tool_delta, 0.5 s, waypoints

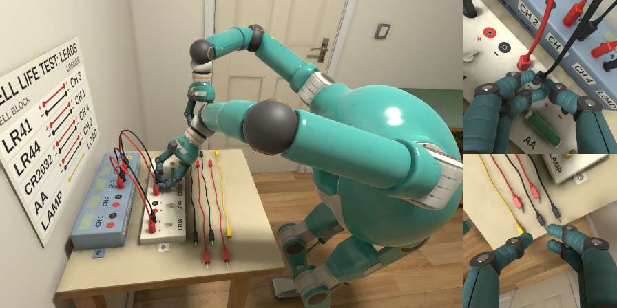R -69 406 779, 2 99 -13, -96 6 27, 18, tips 0 -18 145, 12 17 147, -12 17 147. L -163 481 567, -57 76 -32, -73 -29 62, 0, tips 0 9 145, 12 -14 147, -12 2 142. Base. Camera 526, 5 55 83, 100 -8 0

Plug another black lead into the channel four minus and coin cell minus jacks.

R500501499500500500499t500500500i500500500m500500500 L505499471500501500514t500507500i500498499m500484504
